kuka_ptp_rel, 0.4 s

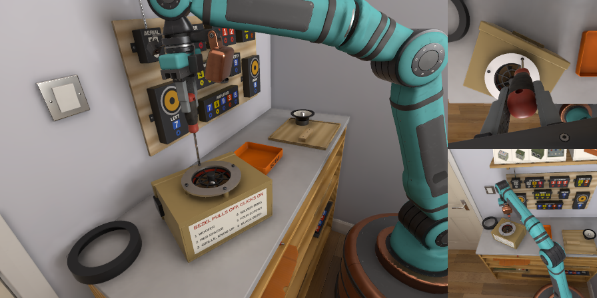R joints -29 17 60 0 103 -156, 711 360 1139, 0 -1 -100, 8 -100 1, 30. Camera 377 824 1301, 43 -78 -46, -90 -43 -10

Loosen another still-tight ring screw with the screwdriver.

PTP_REL {A1 0.05, A2 0.26, A3 -1.22, A4 0.02, A5 1.05, A6 17.20}
GRIP(21.0)
